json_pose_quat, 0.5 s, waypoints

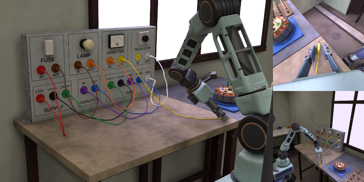R 385 -298 24, -27 -65 -71, -93 38 0, 27. Base. Camera -421 831 504, 74 -62 -28, -64 -77 2
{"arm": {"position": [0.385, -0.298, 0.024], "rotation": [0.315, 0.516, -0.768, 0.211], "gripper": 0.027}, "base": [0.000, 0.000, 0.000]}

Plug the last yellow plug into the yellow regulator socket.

{"arm": {"position": [0.384, -0.298, 0.023], "rotation": [0.314, 0.517, -0.768, 0.210], "gripper": 0.000}}
